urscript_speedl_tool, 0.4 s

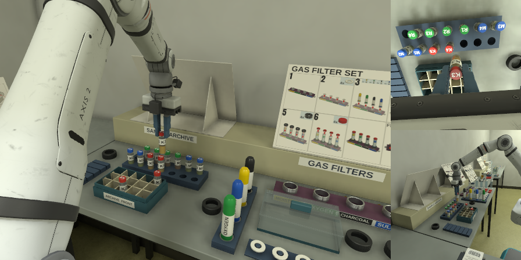R -97 313 748, 0 100 1, 91 1 -41, 21. Camera 486, 1 37 93, 100 -3 0

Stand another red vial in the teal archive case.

speedl(in_tool([-0.115, -0.182, 0.009, 0.00, 0.00, 0.00]), a=5)
rq_move(255)
